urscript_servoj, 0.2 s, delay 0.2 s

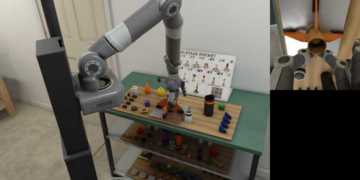R joints 11 53 30 116 -73 28 23, 517 132 102, 5 3 -100, 76 64 6, 0, tips 0 -12 176, 30 102 174, 0 9 178, -30 95 176. Torso joints 907. Base. Camera -65 -970 912, 26 83 -50, 94 -34 -9
servoj([0.1974, 0.9298, 0.5289, 2.0321, -1.2699, 0.4971, 0.3967])
rq_move(255)
set_thumb([0.000, -0.012, 0.176])
set_index([0.030, 0.102, 0.174])
set_middle([0.000, 0.009, 0.178])
set_ring([-0.030, 0.095, 0.176])
set_torso([0.907])
set_base([0.000, 0.000, 0.0000])

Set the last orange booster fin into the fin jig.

servoj([0.1967, 0.9295, 0.5282, 2.0326, -1.2705, 0.4965, 0.3980])
rq_move(251)
set_thumb([0.000, -0.015, 0.176])
set_middle([0.000, 0.012, 0.178])
set_ring([-0.030, 0.094, 0.176])
set_base([0.000, 0.000, -0.0001])
